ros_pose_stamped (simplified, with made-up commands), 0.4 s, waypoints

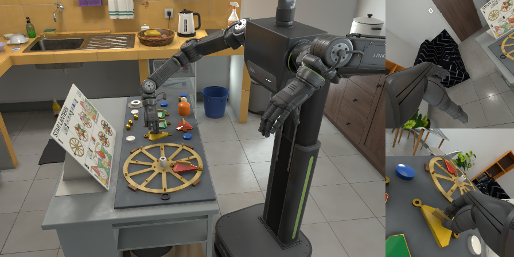R 486 -263 42, 2 6 -100, 17 98 6, 4, tips 13 30 104, 20 46 105, 6 46 105, -8 34 51, -17 32 46. L 358 431 426, 0 0 -100, -100 0 0, 81, tips 13 10 103, 18 -89 104, 3 -90 105, -11 -90 102, -24 -88 86. Base. Camera 810 972 830, -33 -79 -52, -92 38 0
right_pose: {position: {x: 0.4860, y: -0.2633, z: 0.0419}, orientation: {x: 0.087, y: 0.996, z: 0.032, w: 0.006}}
right_gripper: {position: 0.0035}
right_thumb: {thumb_x: 0.0132, thumb_y: 0.0299, thumb_z: 0.1041}
right_index: {index_x: 0.0199, index_y: 0.0462, index_z: 0.1053}
right_middle: {middle_x: 0.0062, middle_y: 0.0457, middle_z: 0.1055}
right_ring: {ring_x: -0.0079, ring_y: 0.0341, ring_z: 0.0513}
right_little: {little_x: -0.0172, little_y: 0.0324, little_z: 0.0464}
left_pose: {position: {x: 0.3579, y: 0.4310, z: 0.4262}, orientation: {x: 0.707, y: -0.707, z: -0.001, w: 0.001}}
left_gripper: {position: 0.0806}
left_thumb: {thumb_x: 0.0127, thumb_y: 0.0104, thumb_z: 0.1033}
left_index: {index_x: 0.0177, index_y: -0.0891, index_z: 0.1042}
left_middle: {middle_x: 0.0033, middle_y: -0.0895, middle_z: 0.1052}
left_ring: {ring_x: -0.0105, ring_y: -0.0901, ring_z: 0.1021}
left_little: {little_x: -0.0236, little_y: -0.0879, little_z: 0.0857}
base: {forward: 0.0000, left: 0.0000, turn_left: 0.000}

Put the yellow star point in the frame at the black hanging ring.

right_pose: {position: {x: 0.4873, y: -0.2571, z: 0.0687}, orientation: {x: 0.103, y: 0.994, z: 0.032, w: 0.006}}
right_gripper: {position: 0.0000}
right_thumb: {thumb_x: 0.0139, thumb_y: 0.0418, thumb_z: 0.0997}
right_index: {index_x: 0.0188, index_y: 0.0407, index_z: 0.1033}
right_middle: {middle_x: 0.0053, middle_y: 0.0393, middle_z: 0.1025}
right_ring: {ring_x: -0.0087, ring_y: 0.0346, ring_z: 0.0488}
right_little: {little_x: -0.0171, little_y: 0.0324, little_z: 0.0452}
left_pose: {position: {x: 0.3578, y: 0.4310, z: 0.4263}, orientation: {x: 0.707, y: -0.707, z: -0.001, w: 0.000}}
left_thumb: {thumb_x: 0.0126, thumb_y: 0.0103, thumb_z: 0.1033}
base: {forward: -0.0001, left: -0.0001, turn_left: 0.000}
